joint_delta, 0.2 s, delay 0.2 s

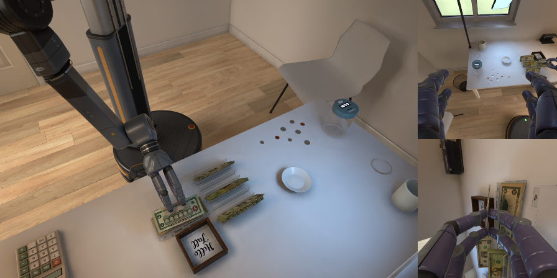R joints 1 86 -73 94 -32 -52 -22, 420 -682 77, 60 -59 -55, -38 39 -84, 0, tips 22 -7 176, 22 9 178, -22 9 179, -22 -7 177. L joints 32 32 -22 126 58 -85 89, 660 71 520, 48 -58 -66, -78 -63 -1, 151, tips 22 88 176, 22 -88 176, -22 -88 176, -22 88 176. Torso joints 797. Camera 618 -1035 836, -16 64 -75, 97 25 1

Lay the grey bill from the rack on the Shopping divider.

R499491500489496501502500t500506497i500488495m500486494r500510495
